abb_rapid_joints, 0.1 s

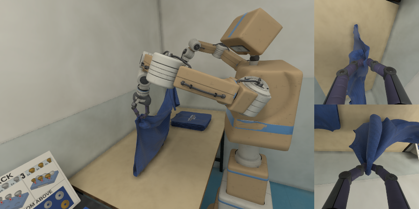R joints 125 39 -102 84 -72 13 45, 545 -264 459, 50 22 -84, -14 97 18, 0, tips 0 -3 147, 0 12 147. L joints 119 35 -104 92 -70 10 -22, 517 229 379, 38 -18 -91, 92 17 35, 0, tips 0 6 147, 0 -11 147. Torso joints 585. Base. Camera 32 858 692, 48 -82 -31, -87 -48 -9
T_ROB_R: MoveAbsJ [125.3,38.5,-101.6,84.0,-71.8,13.1,44.9], vmax, fine, tool0;
T_ROB_R: g_MoveTo 0.0;
T_ROB_R: Set_thumb [0.0,-3.5,147.0];
T_ROB_R: Set_index [0.0,11.8,147.3];
T_ROB_L: MoveAbsJ [119.2,34.7,-104.4,91.6,-69.8,10.0,-22.1], vmax, fine, tool0;
T_ROB_L: g_MoveTo 0.3;
T_ROB_L: Set_thumb [0.0,6.1,146.6];
T_ROB_L: Set_index [0.0,-10.8,147.4];
Set_torso [585.4];
Set_base [0.0,0.0,0.0];

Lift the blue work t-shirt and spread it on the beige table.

T_ROB_R: MoveAbsJ [126.3,36.7,-102.9,80.5,-71.5,14.0,47.3], vmax, fine, tool0;
T_ROB_R: Set_thumb [0.0,22.8,130.4];
T_ROB_R: Set_index [0.0,-24.9,124.7];
T_ROB_L: MoveAbsJ [122.8,35.3,-105.5,87.0,-71.2,12.1,-29.9], vmax, fine, tool0;
T_ROB_L: g_MoveTo 0.0;
T_ROB_L: Set_thumb [0.0,-19.1,131.2];
T_ROB_L: Set_index [0.0,25.9,124.7];
